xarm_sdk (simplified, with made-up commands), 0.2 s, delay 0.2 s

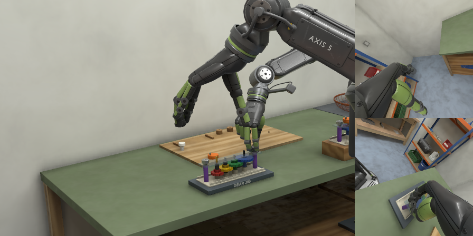R 396 -215 940, 0 0 -100, 16 99 0, 10, tips 8 33 123, 25 55 125, 7 61 125, -9 41 57, -21 41 52. L 311 474 1225, 0 0 -100, -100 0 0, 96, tips 15 12 123, 21 -106 124, 4 -106 125, -13 -107 122, -28 -104 102. Base. Camera 6 1472 1517, 34 -90 -26, -94 -34 -6
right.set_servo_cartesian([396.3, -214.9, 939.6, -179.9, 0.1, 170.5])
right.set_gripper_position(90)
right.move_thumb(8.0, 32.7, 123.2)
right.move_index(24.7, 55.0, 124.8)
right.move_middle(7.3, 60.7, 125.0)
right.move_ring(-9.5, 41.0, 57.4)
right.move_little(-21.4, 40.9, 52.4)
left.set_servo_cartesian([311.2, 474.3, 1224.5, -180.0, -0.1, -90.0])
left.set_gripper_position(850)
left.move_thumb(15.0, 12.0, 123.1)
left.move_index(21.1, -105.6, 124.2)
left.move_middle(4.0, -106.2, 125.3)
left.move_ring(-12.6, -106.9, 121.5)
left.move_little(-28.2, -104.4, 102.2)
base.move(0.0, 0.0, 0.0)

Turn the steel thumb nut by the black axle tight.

right.set_servo_cartesian([398.5, -214.5, 940.1, -179.9, 0.2, 164.6])
right.set_gripper_position(3)
right.move_thumb(25.9, 59.5, 112.5)
right.move_index(20.8, 44.6, 119.9)
right.move_middle(5.3, 46.2, 118.0)
right.move_ring(-10.5, 41.8, 56.7)
right.move_little(-21.4, 41.8, 50.6)
left.set_servo_cartesian([311.7, 474.5, 1224.4, -180.0, 0.0, -90.0])
base.move(0.0, 0.1, 0.0)
